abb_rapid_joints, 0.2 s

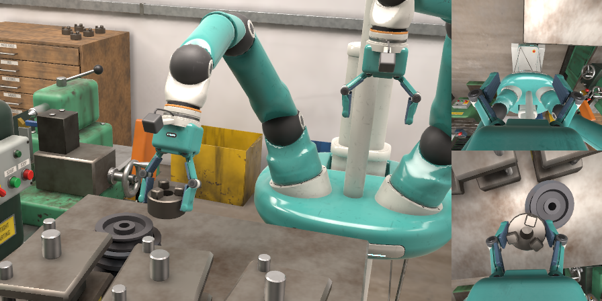R joints 0 31 69 -25 57 11, 644 -289 109, 39 -4 -92, -10 -100 0, 65. L joints -37 27 66 -16 99 36, 439 33 234, 0 0 -100, 0 -100 0, 96. Torso joints 518. Camera 1441 31 510, -91 -25 -34, -28 96 4
T_ROB_R: MoveAbsJ [-0.4,31.2,69.2,-24.8,57.3,11.3], vmax, fine, tool0;
T_ROB_R: g_MoveTo 65.4;
T_ROB_L: MoveAbsJ [-37.0,27.3,65.9,-16.1,98.7,36.2], vmax, fine, tool0;
T_ROB_L: g_MoveTo 96.0;
Set_torso [518.3];

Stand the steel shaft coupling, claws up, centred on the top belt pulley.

T_ROB_R: MoveAbsJ [2.2,35.9,58.8,-24.9,61.2,11.6], vmax, fine, tool0;
T_ROB_R: g_MoveTo 55.8;
T_ROB_L: MoveAbsJ [-37.0,27.1,66.2,-16.0,98.6,36.3], vmax, fine, tool0;
